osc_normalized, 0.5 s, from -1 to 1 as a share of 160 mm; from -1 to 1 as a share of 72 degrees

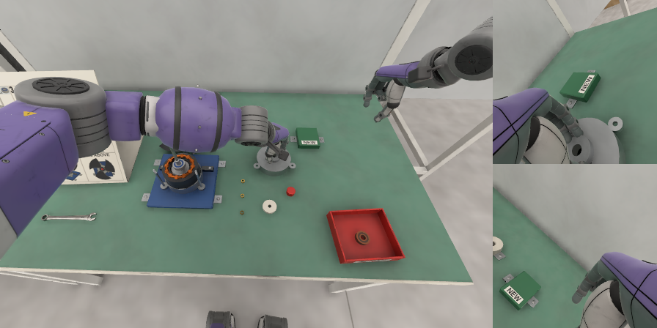R 530 -268 202, 0 0 -100, 97 23 0, 22, tips 15 21 124, 15 73 126, 7 43 74, -10 40 66. L 499 -49 40, 0 0 -100, -85 53 0, 30, tips 15 -25 124, 24 -70 125, 6 -70 125, -10 -40 59. Base. Head 4 55. Camera 114 5 537, 57 4 -82, 8 -100 0

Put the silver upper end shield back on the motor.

[0.000, 0.000, 0.000, 0.000, 0.000, 0.000, 0.53, 0.000, 0.000, 0.000, 0.000, 0.000, 0.000, 0.000, 0.000, 0.000, 0.000, 0.000, 0.000, -0.001, 0.000, 0.089, 0.000, 0.000, 0.000, 0.68, 0.000, 0.000, 0.000, 0.000, 0.000, 0.000, 0.000, 0.000, 0.000, 0.000, -0.005, -0.011, 0.000, 0.000, 0.000, 0.000, 0.000]
